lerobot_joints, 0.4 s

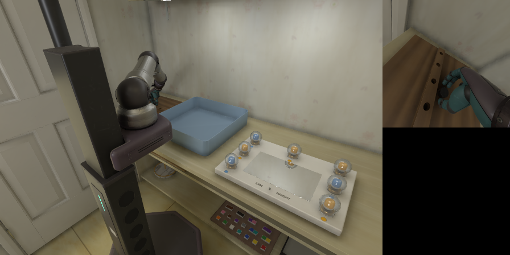R joints -43 83 -1 35 39 37 -63, 553 556 28, 0 0 -100, 18 98 0, 36, tips 15 21 124, 24 72 125, 6 72 125, -10 40 66, -21 39 60. Torso joints 708. Base. Camera -302 -609 606, 63 60 -49, 66 -75 -5
{"j1.pos": -42.5, "j2.pos": 83.3, "j3.pos": -1.1, "j4.pos": 35.3, "j5.pos": 39.2, "j6.pos": 36.9, "j7.pos": -63.5, "grip.pos": 37, "thumb_x.pos": 14.9, "thumb_y.pos": 21.4, "thumb_z.pos": 124.3, "index_x.pos": 23.6, "index_y.pos": 72.0, "index_z.pos": 125.2, "middle_x.pos": 5.9, "middle_y.pos": 72.1, "middle_z.pos": 125.1, "ring_x.pos": -9.8, "ring_y.pos": 40.2, "ring_z.pos": 66.2, "little_x.pos": -21.2, "little_y.pos": 39.3, "little_z.pos": 59.6, "t1.pos": 707.9, "forward.pos": 0.0, "left.pos": 0.0, "turn_left.pos": 0.0}

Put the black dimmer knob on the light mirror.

{"j1.pos": -42.5, "j2.pos": 83.3, "j3.pos": -1.0, "j4.pos": 35.5, "j5.pos": 39.3, "j6.pos": 36.6, "j7.pos": -63.6, "grip.pos": 27, "thumb_x.pos": 14.9, "thumb_y.pos": 27.3, "thumb_z.pos": 124.3, "index_x.pos": 23.6, "index_y.pos": 67.0, "index_z.pos": 125.2, "middle_x.pos": 5.9, "middle_y.pos": 67.1, "middle_z.pos": 125.1, "ring_x.pos": -9.9, "ring_y.pos": 39.7, "ring_z.pos": 66.4, "little_x.pos": -20.9, "little_y.pos": 39.3, "little_z.pos": 60.2, "t1.pos": 707.9, "forward.pos": 0.0, "left.pos": 0.0, "turn_left.pos": 0.0}
